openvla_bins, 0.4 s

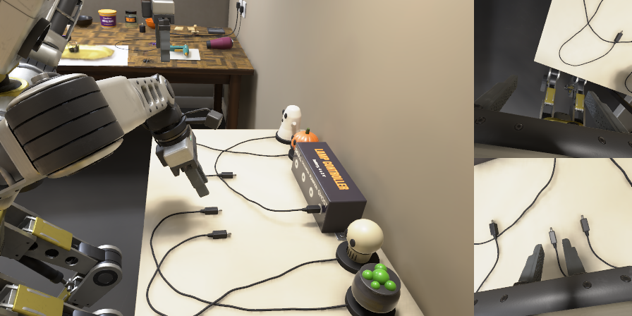R -71 53 749, 36 77 53, 13 52 -84, 31. L -184 -268 916, -7 85 52, 27 52 -81, 110. Base. Camera 519, 7 -85 -52

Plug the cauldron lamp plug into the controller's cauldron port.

125 135 133 128 128 128 72 128 128 128 128 128 128 255 128 128 128
